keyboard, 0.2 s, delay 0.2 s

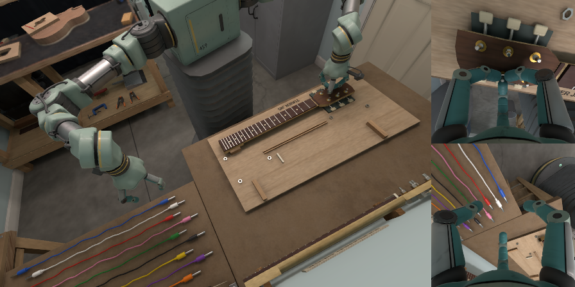R -315 575 221, 0 100 0, 58 0 82, 80, tips 0 -48 147, 42 24 147, -42 24 147. L 378 690 651, 6 100 -2, -42 1 -91, 8, tips 0 11 132, 10 -6 133, -10 -6 132. Base. Camera 739, -14 84 52, 99 16 0

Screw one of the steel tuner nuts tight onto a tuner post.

R> x1 L> d1 w1 k2 e15 j1 x8 thumb 0 -1 -2 index -1 1 -1 middle 1 1 -1
